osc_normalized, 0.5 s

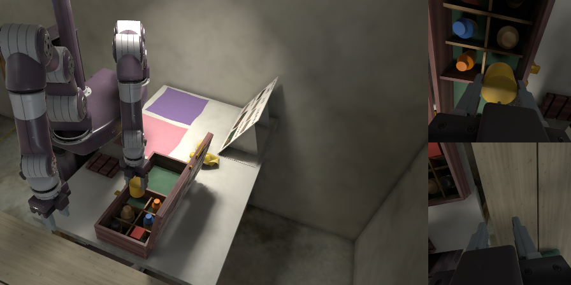R 185 -436 243, 0 -1 -100, 1 -100 1, 42. L 264 -150 138, 1 -1 -100, -100 0 -1, 54. Base. Camera 718 -823 1060, -20 73 -66, 93 35 11

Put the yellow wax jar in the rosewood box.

[0.000, 0.000, 0.000, 0.000, 0.000, 0.000, 0.11, 0.005, 0.021, -0.124, 0.000, 0.000, 0.000, 0.00, 0.000, 0.000, 0.000]
